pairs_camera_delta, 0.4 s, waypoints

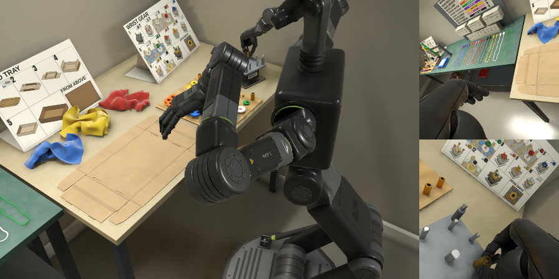R 179 -404 1982, 3 76 65, -86 -31 40, 3, tips 18 32 124, 18 57 126, 6 45 63, -10 43 56, -22 41 51. L -55 -30 1107, 3 77 63, 100 -7 4, 96, tips 15 12 123, 21 -106 124, 4 -106 125, -13 -107 122, -28 -104 102. Base. Camera 1069, -3 -77 -64

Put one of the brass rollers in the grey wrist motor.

R: position x=+0 y=-1 z=-2 thumb thumb_x=+0 thumb_y=-1 thumb_z=+0 index index_x=+1 index_y=+1 index_z=+0 middle middle_x=+0 middle_y=-1 middle_z=+0 ring ring_x=+0 ring_y=-1 ring_z=+0 little little_x=+1 little_y=+0 little_z=+0 | L: position x=+0 y=+0 z=+0 rotation rx=+0.1 ry=+0.1 rz=+0.1 | base forward=+0 left=+0 turn_left=+0.0
